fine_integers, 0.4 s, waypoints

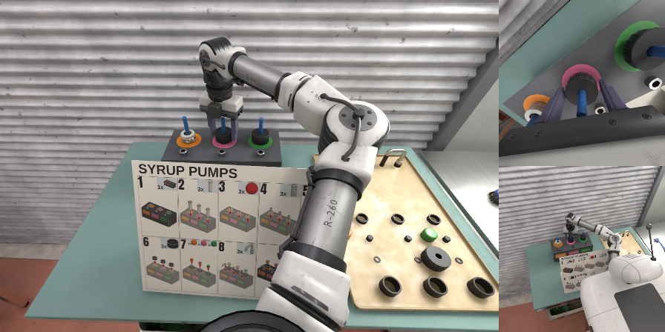R 820 90 159, 0 0 -100, -37 -93 0, 61. Base. Camera 252 2 567, 72 2 -69, 2 -100 0
82026,9017,15859,-30852,5856,-35,6060,0,0,0

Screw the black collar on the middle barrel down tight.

81985,9030,15839,-30529,-7343,-14,6060,-5,-11,2
